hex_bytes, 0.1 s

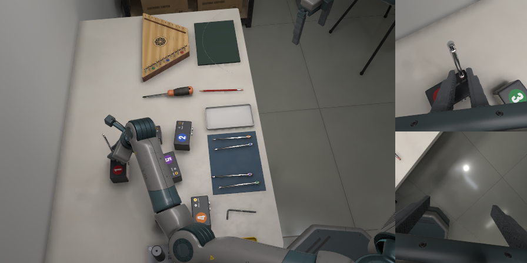R 362 913 945, 0 100 0, 77 0 64, 128. L -332 1055 542, -53 83 17, 29 -1 96, 23. Camera 1126, -4 86 51, 100 4 0

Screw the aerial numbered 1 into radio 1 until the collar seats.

80580380580080080000080080A8008DD8036CCD2C
